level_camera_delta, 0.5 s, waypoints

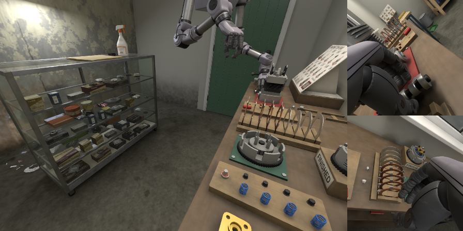R 264 56 717, 0 100 0, 55 0 -84, 24, tips 15 27 124, 22 66 126, 5 66 125, -11 41 66, -27 38 60. L 632 318 1014, -4 91 -41, 53 37 76, 33, tips 15 -23 124, 23 -71 125, 5 -71 125, -11 -40 66, -27 -38 59. Base. Camera 1143, 0 46 89, 100 -1 0

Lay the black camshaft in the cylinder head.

R500499500500500500501t500499500i500500500m500501499r500500500l500500499 L500502500500499500491t500495500i500503500m500504500r500500500l500500500 B500500500
